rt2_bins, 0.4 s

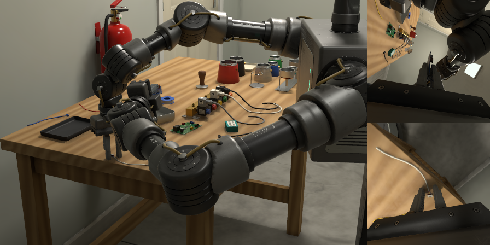R 650 -82 12, 0 0 -100, 83 55 0, 22. L 520 -33 220, -17 -98 6, 17 3 98, 9. Base. Camera 318 1320 634, 9 -93 -35, -100 -9 -1

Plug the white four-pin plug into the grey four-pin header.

0 128 128 131 129 128 128 255 128 128 128 128 128 128 254 128 128 128
